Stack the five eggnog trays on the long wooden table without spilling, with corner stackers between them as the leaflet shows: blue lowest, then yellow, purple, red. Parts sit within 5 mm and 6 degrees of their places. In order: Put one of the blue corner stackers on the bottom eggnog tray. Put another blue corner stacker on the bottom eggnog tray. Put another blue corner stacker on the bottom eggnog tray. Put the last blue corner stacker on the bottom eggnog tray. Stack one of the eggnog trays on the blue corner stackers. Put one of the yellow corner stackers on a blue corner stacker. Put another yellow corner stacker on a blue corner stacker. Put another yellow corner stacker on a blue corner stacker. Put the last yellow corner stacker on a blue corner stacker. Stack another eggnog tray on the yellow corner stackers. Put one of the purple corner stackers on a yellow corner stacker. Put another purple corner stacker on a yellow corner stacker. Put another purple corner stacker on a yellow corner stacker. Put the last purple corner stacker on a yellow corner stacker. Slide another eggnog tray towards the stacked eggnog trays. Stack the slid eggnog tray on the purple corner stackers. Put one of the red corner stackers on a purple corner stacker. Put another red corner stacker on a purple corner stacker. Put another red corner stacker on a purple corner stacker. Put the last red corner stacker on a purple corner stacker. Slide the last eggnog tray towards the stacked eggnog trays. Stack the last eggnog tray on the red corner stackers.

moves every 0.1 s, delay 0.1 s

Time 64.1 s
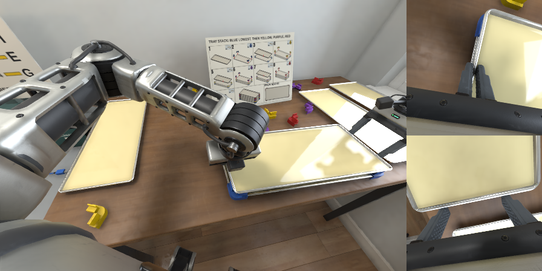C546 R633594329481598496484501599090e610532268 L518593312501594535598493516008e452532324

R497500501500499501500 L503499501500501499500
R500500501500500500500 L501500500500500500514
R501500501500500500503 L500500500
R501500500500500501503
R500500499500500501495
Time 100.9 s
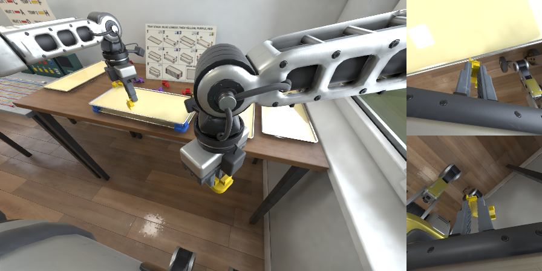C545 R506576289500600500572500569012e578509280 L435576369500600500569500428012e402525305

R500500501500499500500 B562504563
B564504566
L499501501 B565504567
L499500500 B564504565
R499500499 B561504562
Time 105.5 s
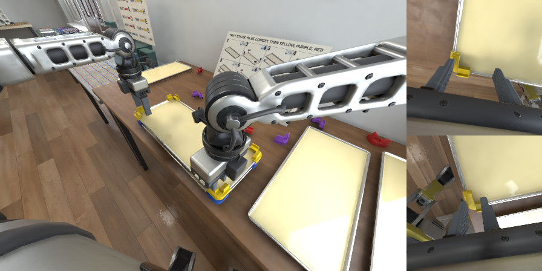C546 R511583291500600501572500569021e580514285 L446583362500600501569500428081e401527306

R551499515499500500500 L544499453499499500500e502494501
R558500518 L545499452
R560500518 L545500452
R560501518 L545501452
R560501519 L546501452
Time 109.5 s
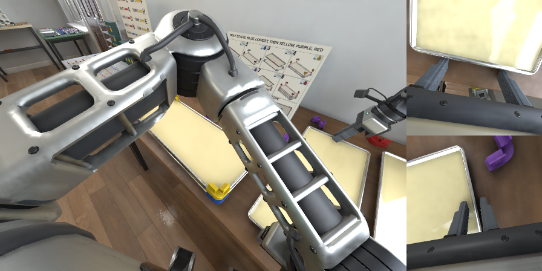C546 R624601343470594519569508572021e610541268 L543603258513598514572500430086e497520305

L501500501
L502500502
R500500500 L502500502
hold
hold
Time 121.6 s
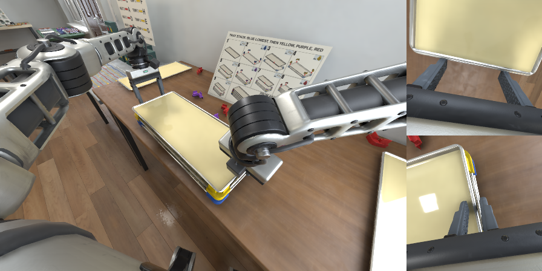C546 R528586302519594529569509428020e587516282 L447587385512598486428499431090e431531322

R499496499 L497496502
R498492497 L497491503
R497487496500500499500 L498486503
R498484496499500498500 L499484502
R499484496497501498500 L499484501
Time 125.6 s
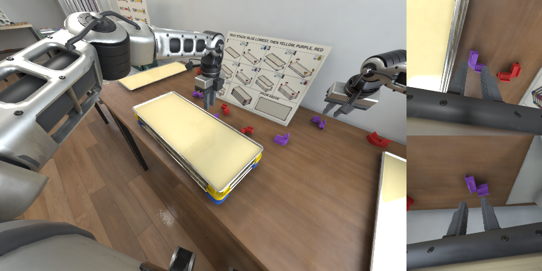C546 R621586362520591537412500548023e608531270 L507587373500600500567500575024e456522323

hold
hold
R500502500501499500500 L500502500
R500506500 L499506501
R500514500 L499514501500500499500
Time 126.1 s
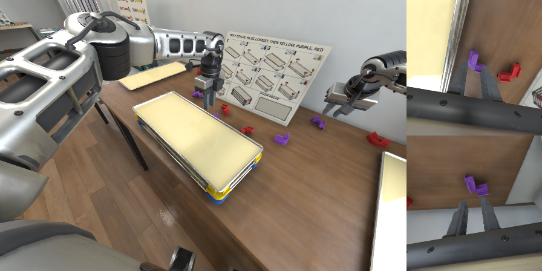C546 R621587362520590538412500547023e609531269 L507588373500600500567500575024e456522323

R500520500 L500520500
R499523500 L500523500
R500522500 L501522500
R500515500 L500515500
R500508500 L500508500
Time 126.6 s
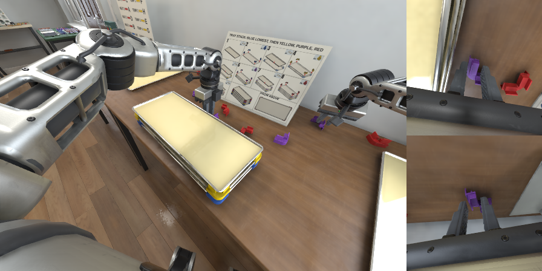C546 R621597362520590538412500547023e608536270 L507598373501600500567500575024e456527323

hold
R500501500 L500501500
R500500500500500500476 L500500500500500500476
hold
R500500500
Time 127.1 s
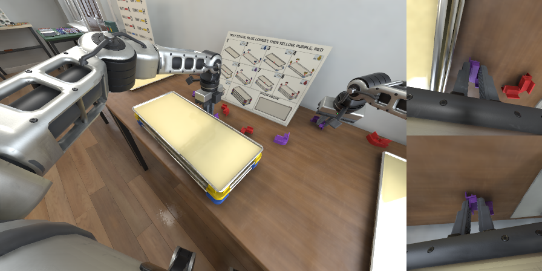C546 R621598362520590538412500547012e608537270 L506600373501600500567500575012e457529323

hold
hold
hold
R500495500 L500495500
R500487500 L500488500500500501500
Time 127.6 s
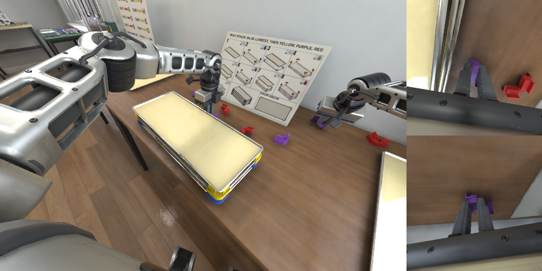C546 R621598362520590538412500547012e608537270 L506599373501600500567500575012e457529323

R500471499 L499474500
R497458498 L498462500500502500500
R487454493499501500500 L491456499500506500500
R476459486499503500500 L483459499499512500500
R462473478500505500500 L469471499499520500500
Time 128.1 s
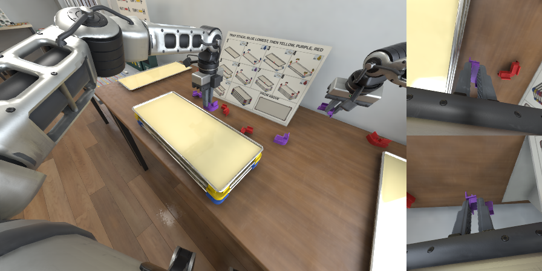C546 R617580360520591537412500548012e610529268 L504582373500600500571500570012e454521322

R450489471500506500500 L458485498500528500500
R444497468500506500500e505488491 L452494498500532500500
R443500467499506501500e500488497 L450499498500534500500
R443501466499507501500 L449500497499535500500
R442501466499507500500 L449500498500535500500
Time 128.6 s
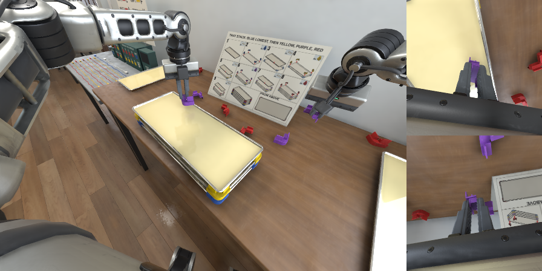C546 R586574341525590535419500559012e613520263 L477576372500600500599500514012e428516319

R442501466499506500500 L449500498500535500500e463502487
R442502466499506501500 L449500498500535500500e465502485
R442501466500507501500 L449500498500535500500e467504484
R443501467500507500500 L450501498500534501500
R447502470499506500500 L455501498500530501500
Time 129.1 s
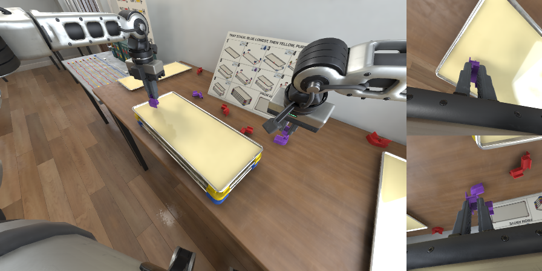C546 R558574324529590532426500567012e605516270 L451576371500600500590500456012e412518312

R455502474499505501500 L462501499500526500500
R470502482499503501500 L475502499500518500500
R484503490 L487502499500509500500
R494502496500501500500 L496501500
hold
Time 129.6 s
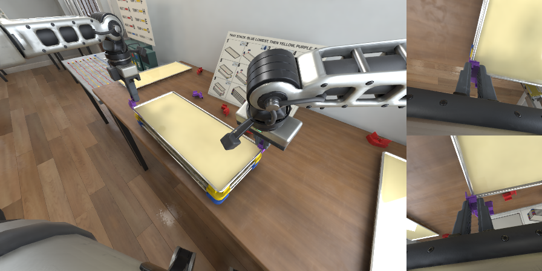C546 R540575314531591529431500572012e592515279 L436576370500600500569500428012e402521306

L500500500500500501500
R500500501
hold
R500503501 L500503500
R500506501 L500506500
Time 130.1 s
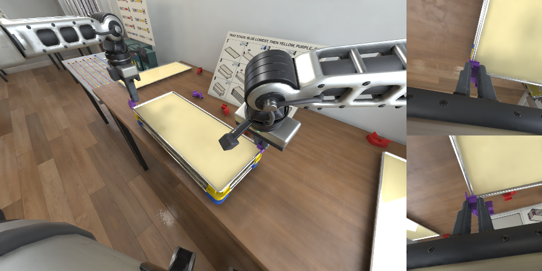C546 R540576314531591529431500572012e592515279 L436577370500600500569500428012e403521306

R500508501 L500508500
R499508500 L501508500
R498506500 L503506500
R496504500 L504504500
R497504500 L503503500
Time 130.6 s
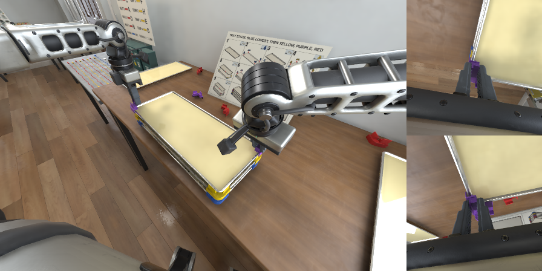C546 R539579314531590529431500572012e591517280 L437580370500600500569500428012e403522306

R498504500 L501503500
R499504501 L501504500500500499500
R500503501 L500504500
R500502501 L500503500
R500501500500500501515 L500502500500500500514
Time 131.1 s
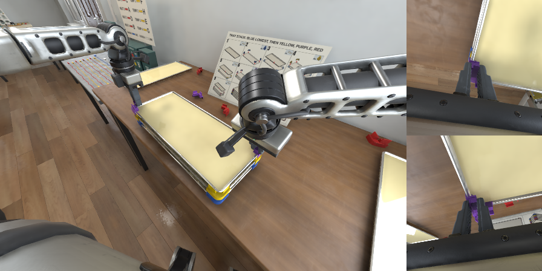C546 R539581314531590529431500572012e591518281 L437582370500600500569500428012e403522307

R500501500500500501512 L500501500499500500512
hold
hold
hold
hold
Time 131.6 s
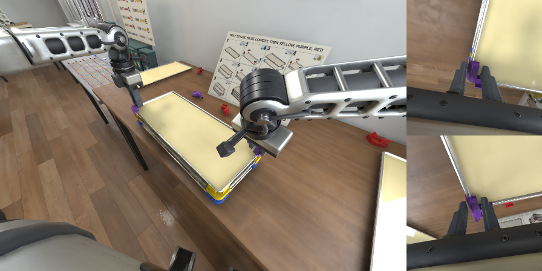C546 R539581314530591529431500572024e591518281 L437582370500600499569500428024e403523307

R500495500 L500494500
R500489500 L500487500
R501481502499502500500 L502479501500503500500
R504477506498505501500 L504476504500507501500
R509484515496513504500 L509482510499517502500
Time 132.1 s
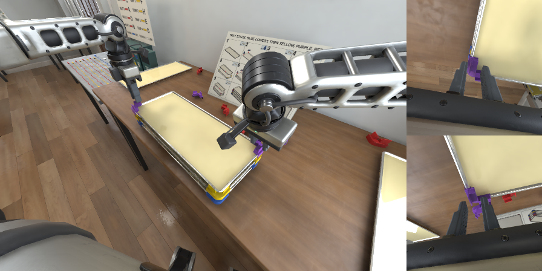C546 R540574315531591527433500574024e592515280 L438574371499600500566500424024e404520307

R514494524495522508500 L515492516498528504500
R517500532494529511500 L519499521498537505500e534494520
R519501536495533513500 L521500523498543506500
R519501538496534515500 L522499525499545506500
R519501539498534515500 L523500526500545506500
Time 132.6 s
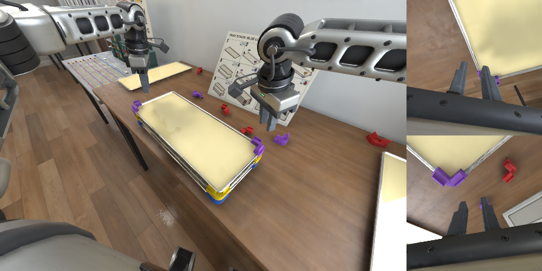C546 R548572331520598505476500597024e592518281 L447572381491600499510500400024e418518315

R517501536500531513500 L524500526502545506500
R514500530501526511500 L523500526503544506500
R509499521502517507500 L521500524503540505500
R504501511502509503500 L519500521503534504500
R501500504 L512499514502523503500
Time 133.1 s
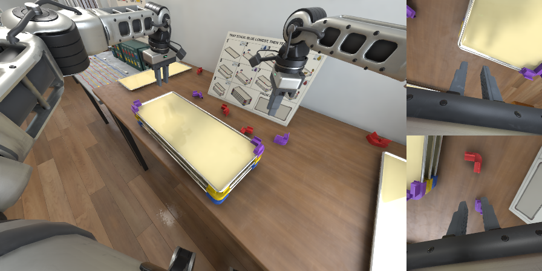C546 R555573346501600499522501598024e589523283 L459572394485598513435500424024e436520321

L506500507501512501500
R500500501500500500500 L502500503501505500500
hold
R500500500 L500500500
hold
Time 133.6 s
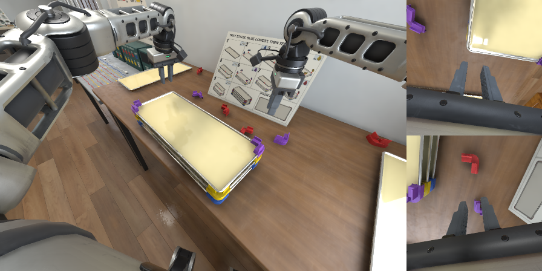C546 R555573347500600500524500597024e588524283 L462572397486597517423500436024e440521322

hold
hold
B496500500
B484500500
B469500500
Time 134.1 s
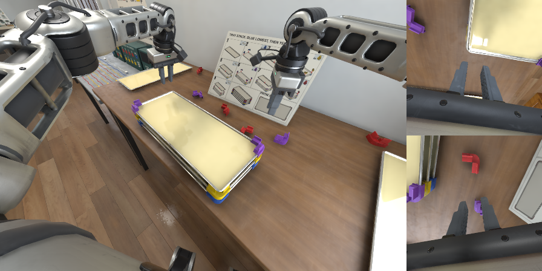C546 R555573347500600500524500597024e589523283 L462572397485597517423500436024e440521322

B456500500
B448500500
B446500499
B449500499
B457500500
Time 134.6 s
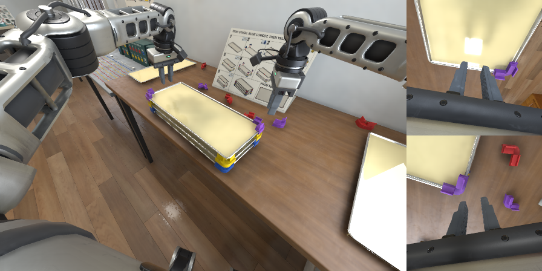C545 R555572347500600500524500597024e589523286 L462572397486597517423500436024e441521325

B470500500
B486500500
B499500503
B506500511
B509500522
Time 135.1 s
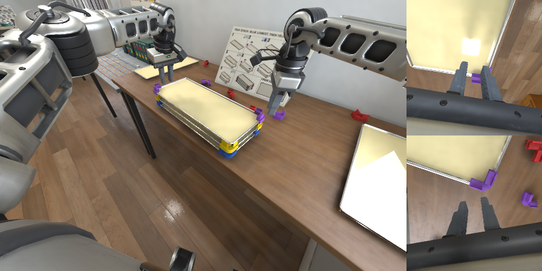C546 R555572347500600500524500597024e589523283 L462572397486597517423500436024e440521322

R498500500 L498500500 B512501532
L498500500 B516501541
B519501550
B522501558
R499500500 L499500499 B524501564
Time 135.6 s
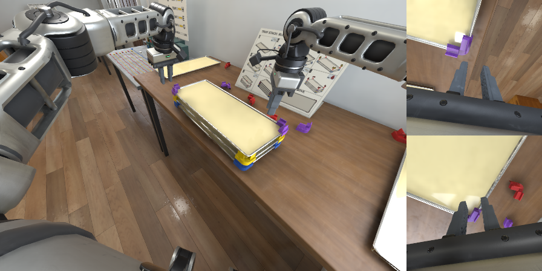C546 R555573347500600500524500597024e589523280 L461572397485597517423500436024e442521322

B526502569
B528502573
B529502576
B530502578
L499500500 B530502579
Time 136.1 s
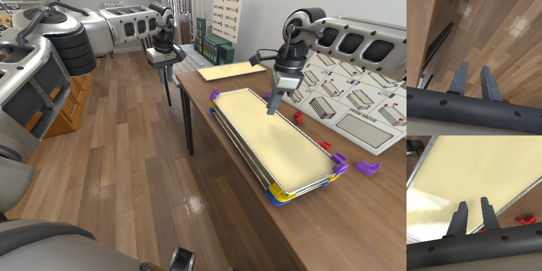C546 R555573347500600500524500597024e589523279 L461572397486597517423500436024e442520322

B530502578
B529502575
B527502571
B525502566
B523501559
